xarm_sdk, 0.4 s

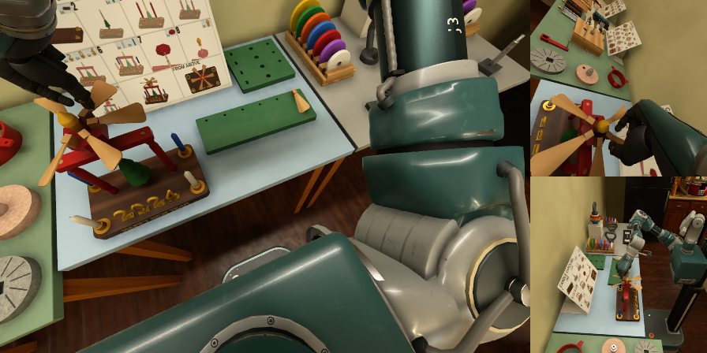R 445 148 1080, 11 -7 -99, 53 85 0, 9, tips 15 30 124, 15 63 125, 7 44 67, -10 41 60, -22 41 55. Base. Camera 108 -25 1324, 38 -17 -91, -40 -92 0
arm.set_servo_cartesian([445.2, 148.5, 1080.5, -179.9, 7.7, 147.9])
arm.set_gripper_position(75)
arm.move_thumb(14.9, 29.8, 123.9)
arm.move_index(15.3, 63.2, 124.8)
arm.move_middle(6.8, 43.5, 67.5)
arm.move_ring(-9.7, 41.2, 60.4)
arm.move_little(-21.6, 40.9, 54.8)
base.move(0.0, 0.0, 0.0)

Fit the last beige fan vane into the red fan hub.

arm.set_servo_cartesian([461.8, 65.6, 1088.4, -179.8, 6.0, 153.7])
arm.set_gripper_position(94)
arm.move_thumb(15.0, 29.0, 123.9)
arm.move_index(15.3, 64.1, 124.8)
arm.move_middle(6.3, 43.5, 72.4)
arm.move_ring(-9.7, 41.1, 64.4)
arm.move_little(-21.7, 40.9, 57.3)
base.move(-0.1, 0.0, 0.0)
